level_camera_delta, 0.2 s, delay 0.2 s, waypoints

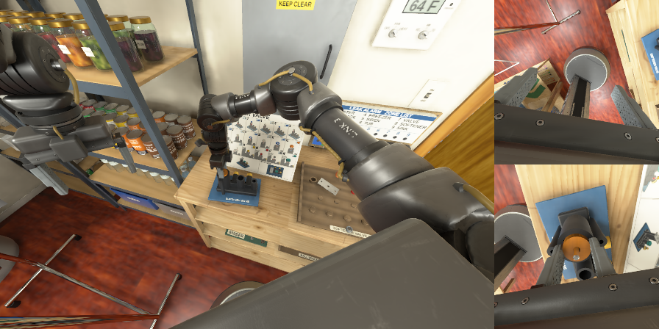R -103 539 446, 0 100 1, 15 -1 99, 38. L -316 280 217, -7 99 -13, 82 13 56, 110. Head -20 48. Camera 1511, 0 74 67, 100 0 0

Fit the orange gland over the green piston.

R500500500500501500513 L500500499500499500500 E502500
